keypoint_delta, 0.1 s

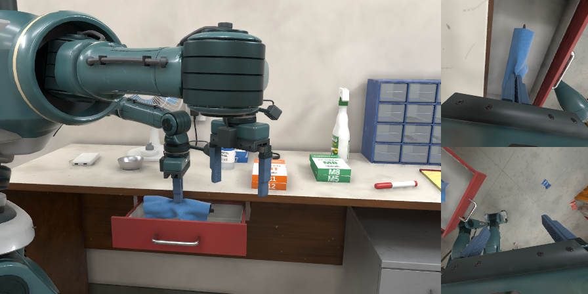R 37 232 719, 0 100 0, 72 0 -69, 110. L -114 365 996, 0 100 4, -13 4 -99, 3. Base. Camera 469, 0 22 98, 100 -1 0

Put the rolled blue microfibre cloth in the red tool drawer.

R500500500 L498525499502500495503500504 B500500500
